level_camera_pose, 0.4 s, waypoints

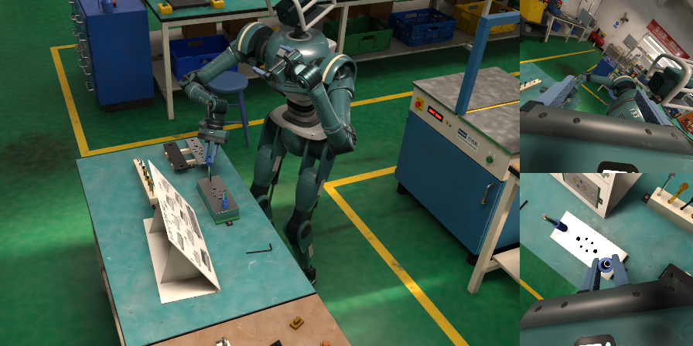R -153 1216 1759, -15 88 -46, -94 1 33, 21. L 59 759 1685, -56 11 82, 72 -41 55, 110. Base. Camera 1367, 2 59 81, 100 -4 0
R462804690485588454406501533021 L515690671444511582572459555110 B500500500

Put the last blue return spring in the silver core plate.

R462814690485588454406501533000
